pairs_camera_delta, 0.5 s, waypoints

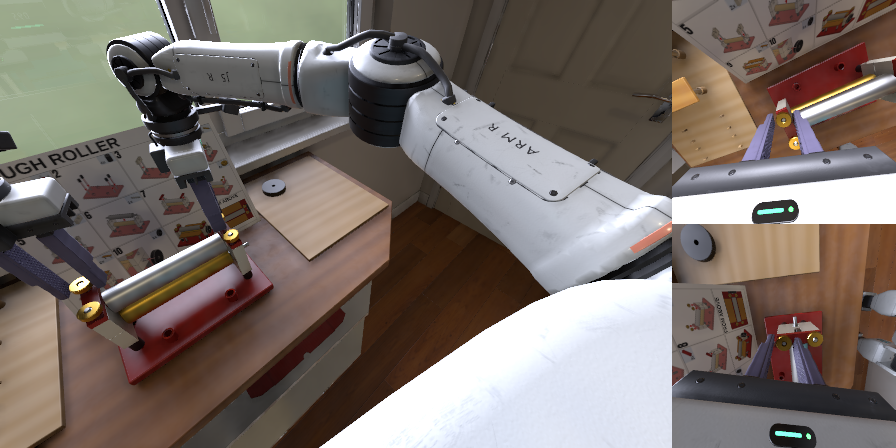R -234 -14 500, 0 71 71, 47 63 -62, 36. L -395 92 396, -1 71 71, 90 -31 31, 36. Head -30 45. Camera 1363, 0 -71 -71

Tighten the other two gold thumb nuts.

R: position x=+0 y=+1 z=+1 rotation rx=+0.3 ry=-43.1 rz=-43.0 | L: position x=-1 y=+1 z=+0 rotation rx=+0.0 ry=-43.3 rz=-43.5 | head pan=+0.1 tilt=+0.0
